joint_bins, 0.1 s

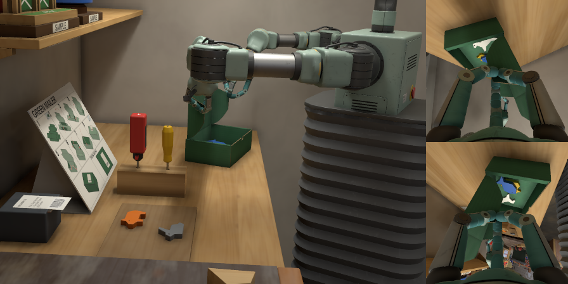R joints 90 48 -89 94 -94 70 41, 574 -161 1055, 19 53 -83, -95 32 -1, 4, tips 0 -10 143, 5 4 142, -11 8 146. L joints 91 42 -92 106 -110 64 76, 551 89 1054, 28 -49 -83, 88 48 1, 5, tips 0 10 144, 9 0 142, -9 -8 146. Torso joints 427. Base. Camera -312 1636 1438, 45 -85 -27, -88 -48 5

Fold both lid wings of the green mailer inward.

130 130 129 126 131 133 111 23 128 124 129 132 130 129 126 129 128 131 132 128 128 134 130 111 23 128 131 129 131 126 129 124 127 128 128 128 128 128
